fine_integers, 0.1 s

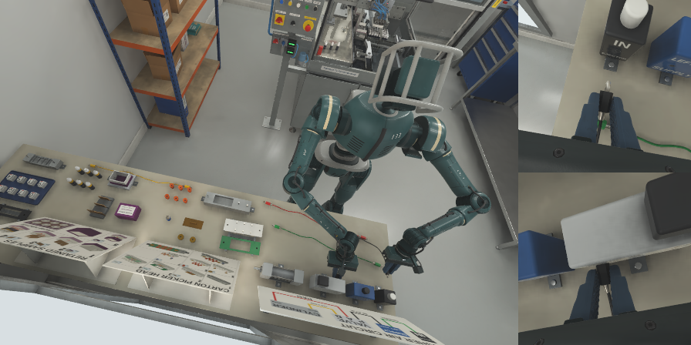R 599 -20 54, 43 13 -89, -1 -99 -15, 15. L 540 193 80, 43 -1 -90, 1 -100 2, 15. Base. Camera 813 -429 1099, -52 0 -85, -18 98 10
59871,-1959,5412,-29179,677,-6608,1457,54047,19271,8011,30517,196,6854,1457,0,0,0

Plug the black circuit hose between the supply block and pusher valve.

59781,-1964,5436,-29182,687,-6622,2657,54026,19265,8023,30516,196,6858,0,4,2,1
